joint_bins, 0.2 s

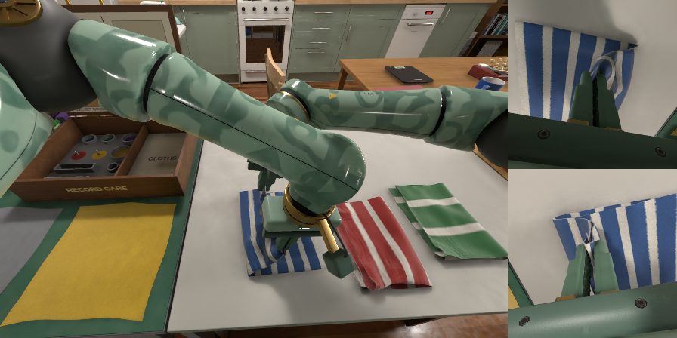R joints 109 21 -98 93 -108 85 41, 538 -25 832, 0 20 -98, 9 -98 -20, 7. L joints 126 -6 -109 102 133 -88 132, 390 -56 841, 2 14 -99, -9 99 13, 3. Torso joints 184. Base. Head 0 46. Camera 220 0 1216, 70 0 -72, 0 -100 0

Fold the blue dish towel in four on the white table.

123 139 128 133 127 121 125 16 124 114 125 111 130 126 126 0 128 128 128 128 128 128
